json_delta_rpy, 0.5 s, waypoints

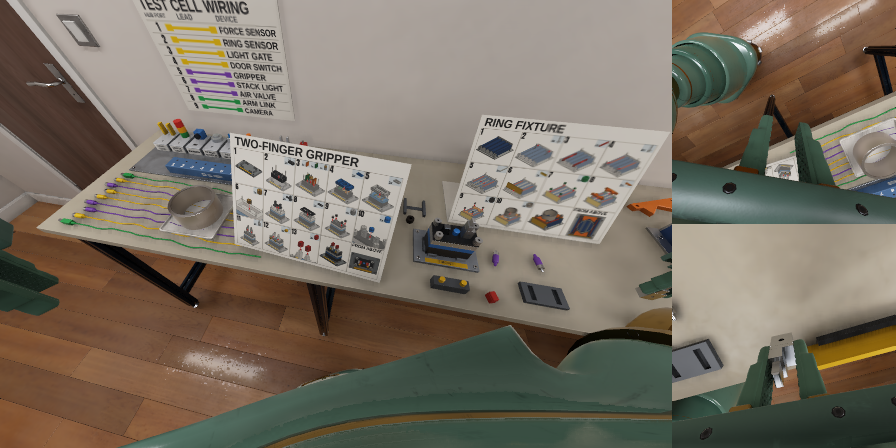R 127 -717 96, 0 -1 -100, -50 -87 1, 22. L 304 295 296, 0 0 -100, 91 40 0, 25. Base. Camera 125 -18 554, 59 -15 -80, -25 -97 0

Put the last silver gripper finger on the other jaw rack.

{"right": {"position": {"x": 5.4, "y": 6.0, "z": 87.3}, "rotation": {"roll": 0.4, "pitch": 0.1, "yaw": 30.3}, "grip": 0.00}, "left": {"position": {"x": 0.2, "y": -0.1, "z": -0.1}}, "base": {"forward": -0.1, "left": -0.1, "turn_left": 0.0}}
